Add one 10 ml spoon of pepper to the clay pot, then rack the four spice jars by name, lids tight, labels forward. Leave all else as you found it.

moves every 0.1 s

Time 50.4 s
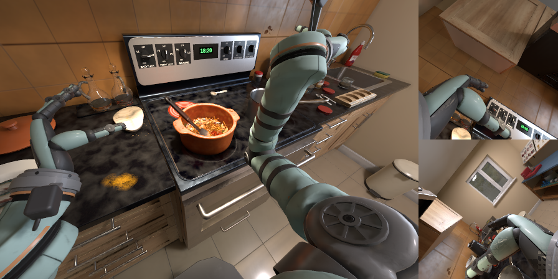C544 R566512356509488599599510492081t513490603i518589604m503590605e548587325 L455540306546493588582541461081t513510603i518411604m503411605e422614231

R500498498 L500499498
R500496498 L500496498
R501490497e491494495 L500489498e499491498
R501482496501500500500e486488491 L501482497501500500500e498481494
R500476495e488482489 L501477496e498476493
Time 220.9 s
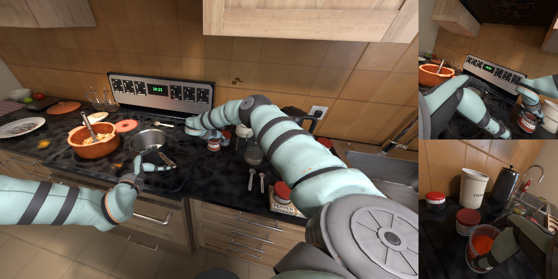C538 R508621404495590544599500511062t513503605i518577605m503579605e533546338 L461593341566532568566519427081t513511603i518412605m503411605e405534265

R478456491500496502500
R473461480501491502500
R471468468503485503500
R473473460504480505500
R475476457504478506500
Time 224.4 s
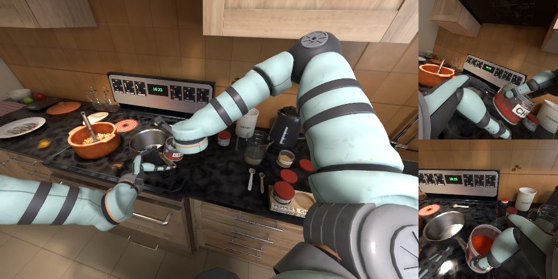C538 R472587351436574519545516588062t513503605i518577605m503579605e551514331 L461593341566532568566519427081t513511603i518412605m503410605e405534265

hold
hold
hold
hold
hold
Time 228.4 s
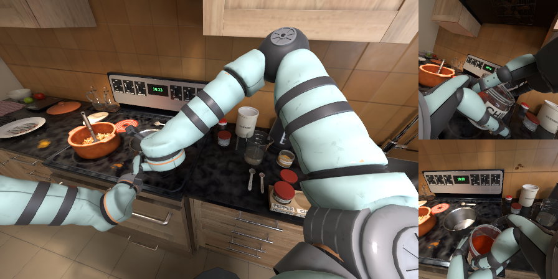C538 R459586338434572520545517588062t512504604i517578605m503580605e535512329 L461593341566532568566519427076t512507604i518411604m504426606e405534265

hold
Lt501487502i500508502m500505499
Lt501486502i500509503m500506499
Lt501485501i500510502m500507499
Lt500484501i500509502
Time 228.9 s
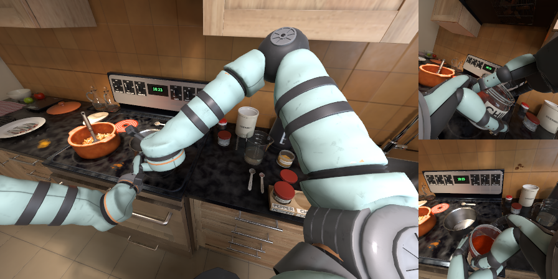C538 R459586338434572520545517588062t513504604i517578605m503580605e535512329 L461593341566532568566519427068t513501605i518415605m504427605e405534265

Lt500483501i500510502m500508499
Lt500483501i500510502m500509499
Lt501482500i500511502m500510499
Lt501481500i500511502
Lt501480500i500512502m500511499
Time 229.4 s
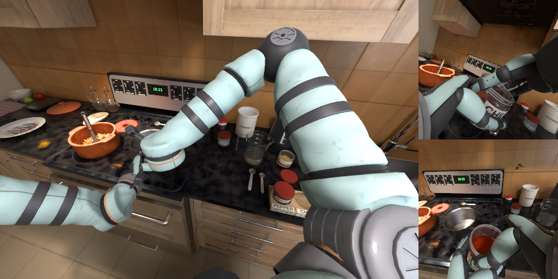C538 R459586338434572520545517588062t513504604i517578605m503580605e535512329 L461593341566532568566519427063t513498604i518418606m504427605e405534265

Lt501479499i500514501m500512498
Lt501478499i499515501m500513498
Lt501476499i499514501m500514498
Rt503531495i500477499 Lt501475498i500514501m500515498
Lt501474498i500515501m500516498
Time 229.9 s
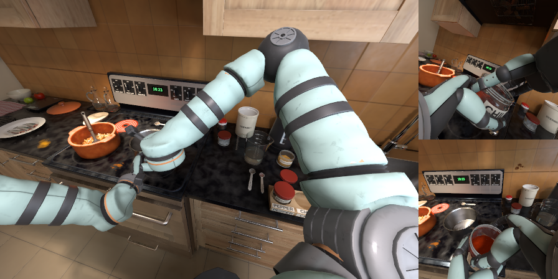C538 R459586338434572520545517588062t513504604i517578605m503580605e535512329 L461593341566532568566519427059t513496604i517422606m503427606e405534265

Lt501473497i500516500m500516497
Lt501472497i500517500m500517497
Lt501470496i500517500m500518496
Lt501469495i500518500m500519496
Lt502468495i500519500m501520496
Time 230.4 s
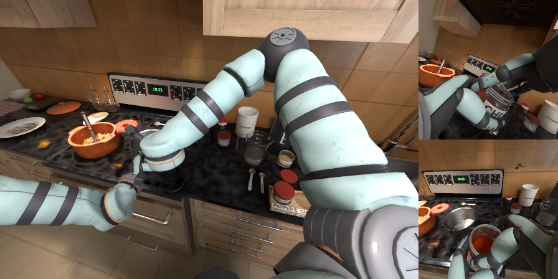C538 R459586338434572520545517588062t513504604i518578605m503579605e535512329 L461593341565532568566519428056t513495604i518425605m503428606e405534265

Lt502467495
Lt502466494i499520499m500521496
Rt501531495 Lt502464493i499521499m500521495
hold
L502499499t502462492i500522499m501523495
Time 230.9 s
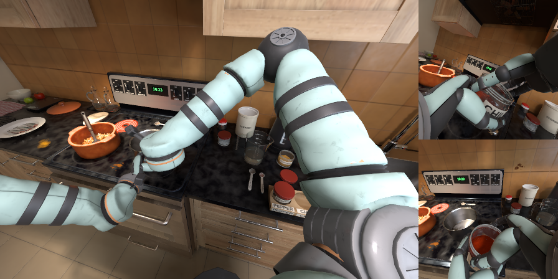C538 R459586338434572520545517587062t513504604i518578605m503579605e535512329 L461593341565532569566519428055t513494604i517425605m503428606e405534265

Lt502461491i500523498
hold
Lt503459490i499525498m500524494
Lt503458489i499525498m500525494
Lt503458488i499526497
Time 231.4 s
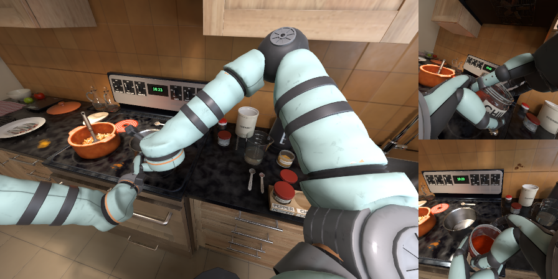C538 R459586338434572520545517587062t513504604i518578605m503579605e535512329 L461593341565532569566519428054t513493604i517426605m504428606e405534265

hold
Lt503457488i500527497m500526493
hold
hold
hold
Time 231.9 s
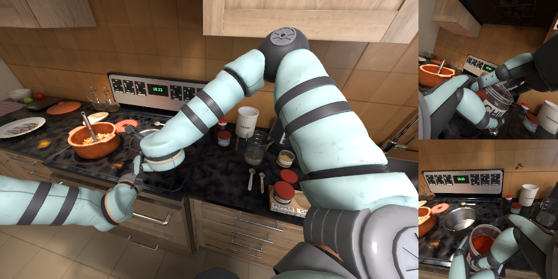C538 R459586338434572520545518588062t513504604i518578605m503579605e535512329 L461593341565532568566519428053t513493604i518426604m503428607e405534265

hold
hold
hold
R500498498501499500500
hold
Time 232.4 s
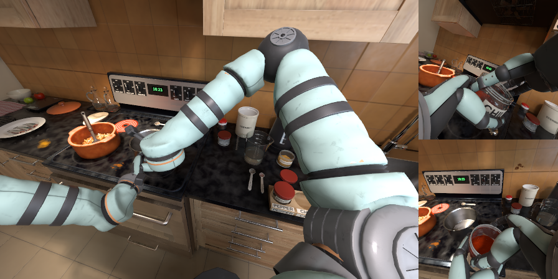C538 R459586338433572520545517588062t513504604i518578605m503579605e535512329 L461593341565532569566519428053t513493604i518426604m503428607e405534265

hold
R500498499t500524498i500483500m501491500
Rt500508500i500494500m500497500
Rt500499500i500501500m500501500
Rt500499500i500501500m500501500
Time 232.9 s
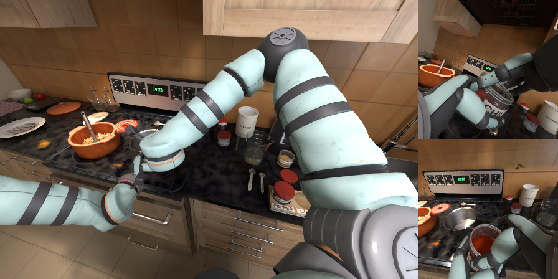C538 R459586338433572520545517588066t513502604i518580605m503581605e535512329 L461593341566532569566519428053t513493604i518426604m503428607e405534265

Rt500498500i500501500m500501500
Rt500498500i500501500m500502500
Rt500494500i500504501m500505500
Rt500489499i500508499m501509500
Rt500489498i500507498m501506500
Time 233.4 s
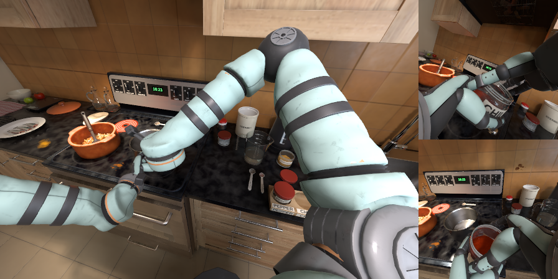C538 R459585338433572520544517588081t513494604i518589604m503589605e535512329 L461593341566532568566519427053t513493604i517426604m503428607e405534265

hold
Rt500495499
Rt500496499i501502499
L501498499500500501500
hold
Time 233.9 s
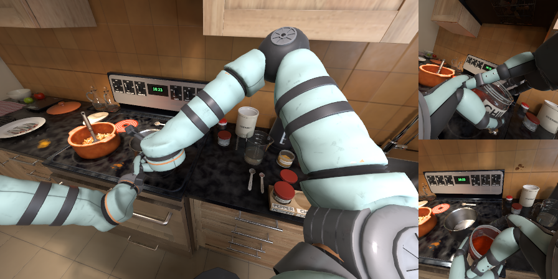C538 R459585338433572520544517588081t513489603i518589604m504590605e535512329 L461593341566532568566519427053t513493604i517426604m503428607e405534265

Rt500498499
hold
hold
Rt500499499
hold
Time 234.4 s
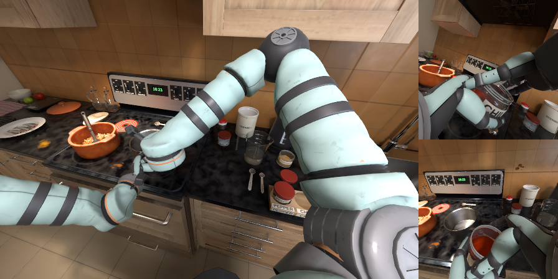C538 R459585338433572520544517588081t513489602i518589604m504590605e536512329 L461593341566532568566519427053t513493604i517426604m503428607e405534265

Rt501500499
Rt502500500
Rt500501500
Rt501502501
Rt500503501
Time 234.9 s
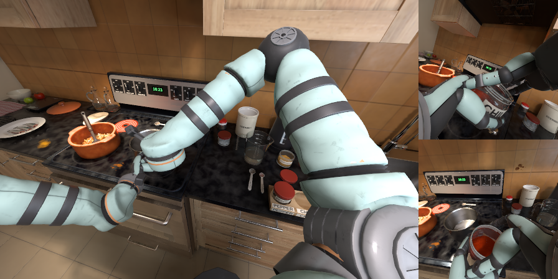C538 R459585338433572520544517588081t514490602i518589604m504590605e535512329 L461593341566532568566519427053t513493604i517426604m503428607e405534265

Rt502503501
Rt500503500
Rt502502500i500501500
Rt501501500
Rt500498501
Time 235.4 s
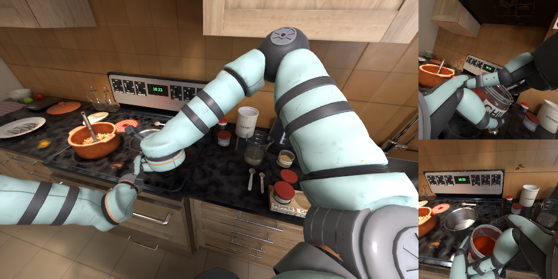C538 R459585338433572520544517588081t515493603i518590604m504590605e535512329 L461593341566532568566519427053t513493604i517426604m503428607e405534265

Rt499497500
Ri500499500
Rt502497499
Rt500497498i500499500
hold
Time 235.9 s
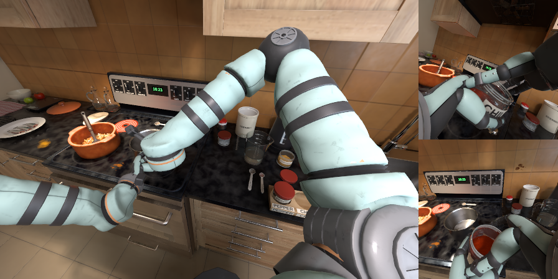C538 R459585338433572519544517588081t515490603i518589604m504590605e536512329 L461593341566532568566519427053t513493604i517426604m503428607e405534265

Rt500497498
Rt499497498
Rt498498499
Rt501499499
Rt503500500
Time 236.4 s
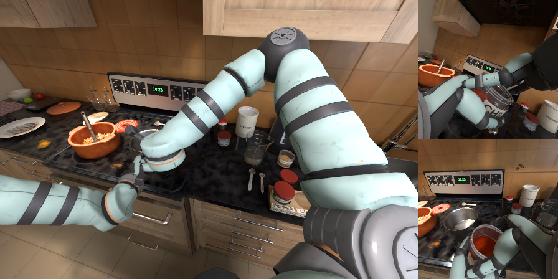C538 R459585338433572520544517588081t514489601i518589604m504590605e535512329 L461593341566532568566519427053t513493604i517426604m503428607e405534265

Rt502501500
hold
Rt500502501
Rt498503500
Rt502503501
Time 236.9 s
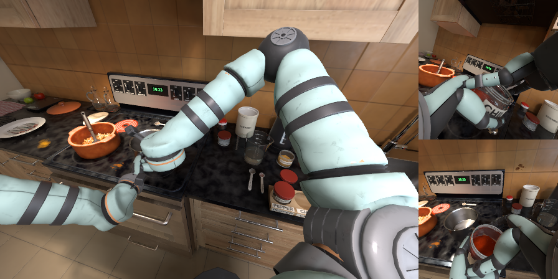C538 R459585338433572520544517588081t514492602i518589604m504590605e535512329 L461593341566532568566519427053t513493604i517426604m503428607e405534265

hold
Rt502502500
Rt500502500
hold
Rt499501501
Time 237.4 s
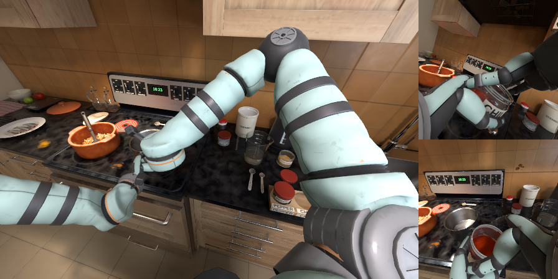C538 R459585338433572520544517588081t515494602i518589604m504590605e535512329 L461593341566532568566519427053t513493604i517426604m503428607e405534265

Rt502500501
R501497499t502501501
R503492499 L500498499499502500500
R505485499t502499500 L500498499499504500500
R509475500t497496500 L501498498499505500500
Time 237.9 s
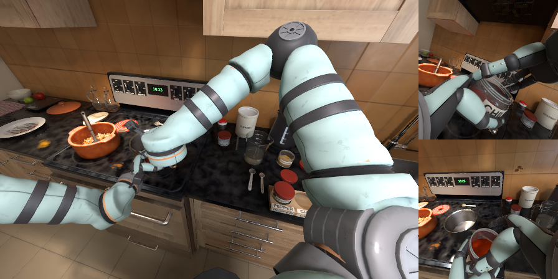C538 R460581338433572520544517588081t518494603i518589604m504590605e538511328 L461593341568533565563518425053t513493604i517426604m503428607e405533265

R514470503499500500500t496496500 L501498498498507500500
R526474513497499499500t496497500 L501498498497508500500
R538482524495497498500 L501498498497508500500
R546492532493496497500e562507495 L501498499497508499500
R550499537492495497500 L501499499497508500500
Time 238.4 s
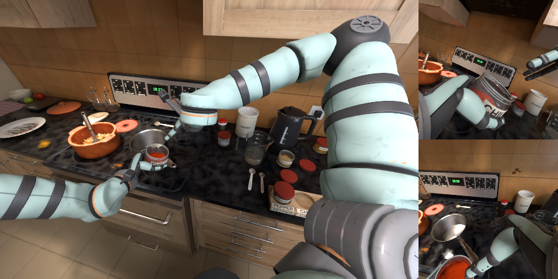C538 R479572350435575510540524588081t513490603i518589604m504590605e563508326 L462593340578535552551513415053t513493604i517426604m503428607e403531263

R550501538492495497500 L500498499498508500500
R548500536492496496500 L499498498498508500500
R538500528493496497500 L499499498498507500500
R526500519496497498500 L499498498498505500500
R513499509 L498498497
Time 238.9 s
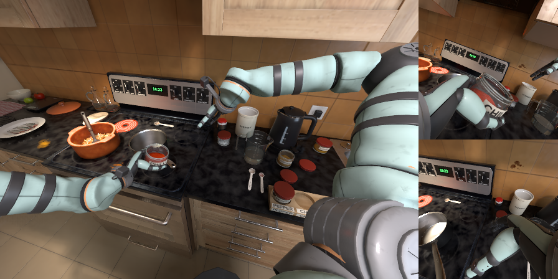C538 R499573366438578496535533588081t513490603i518589604m504590605e586517320 L462593340583537541540510409053t513493604i517426604m503428607e401530261

R504498502500500499500
hold
L500498499
hold
hold
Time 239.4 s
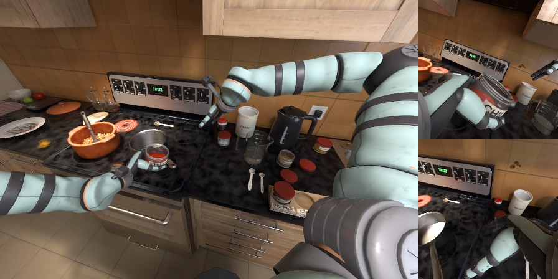C538 R500573367439579496536533588081t513490603i518589604m504590605e587517320 L462593340583537541540510409053t513493604i517426604m503428607e401530261

hold
L500498498
hold
L500498498
hold
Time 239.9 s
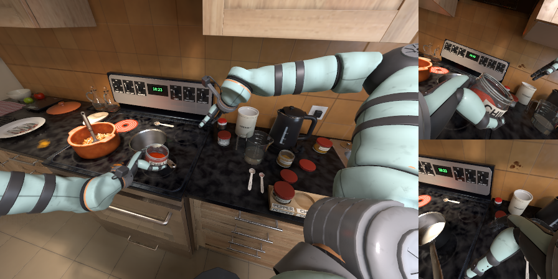C538 R500573367439579496536533588081t513490603i518589604m504590605e587517320 L462593340583537541540510409053t513493604i517426604m503428607e401530261

hold
hold
B499499500
B495495500
B489487500
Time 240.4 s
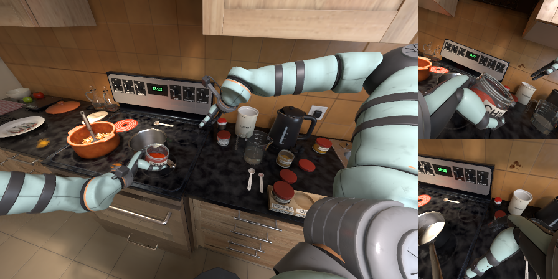C538 R500573366439579496536532588081t513490603i518589604m504590605e587517320 L463593339583537541540510409053t513493604i517426604m503428607e402530261

R503498497 B482479500
B476472499
B470465499
B465459499
B461455500
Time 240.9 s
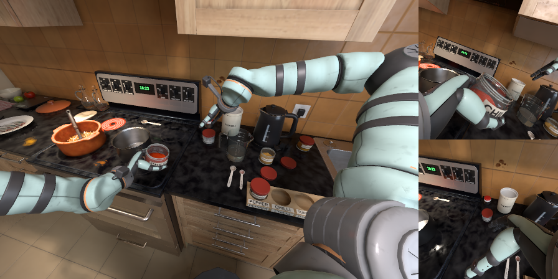C538 R500573366439579496536532588081t513490603i518589604m504590605e584517320 L463593339583537541540510409053t513493604i517426604m503428607e399529261

B459453500
B458451499
B457451499
B458452499
B460454499
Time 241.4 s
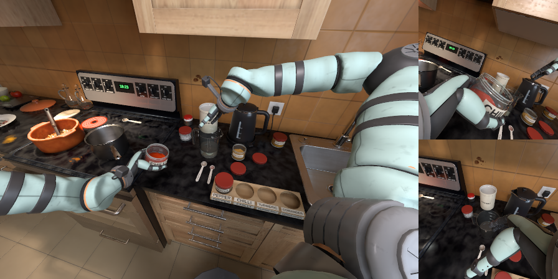C538 R500573367438579496536533588081t513490603i518589604m504590605e583517321 L462593340583537541540510409053t513493604i517426604m503428607e397530261

B464457499
B468462500
B473469500
B479476500
B485483499
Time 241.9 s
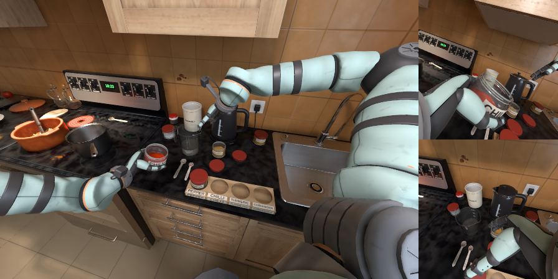C538 R499573367438579496535533588081t513490603i518589604m504590605e582517321 L461593340583538541541510409053t513493604i517426604m503428607e398530261

B492491499
hold
hold
hold
hold
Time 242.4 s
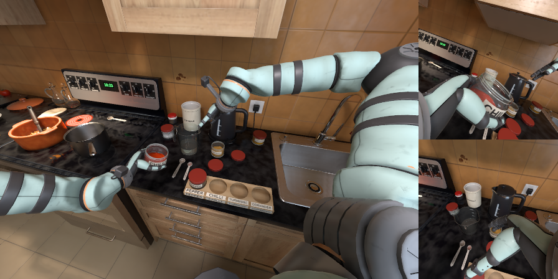C538 R500573367439579496536533588081t513490603i518589604m504590605e587517320 L462593340583537541540510409053t513493604i517426604m503428607e402530261

hold
hold
hold
hold
hold
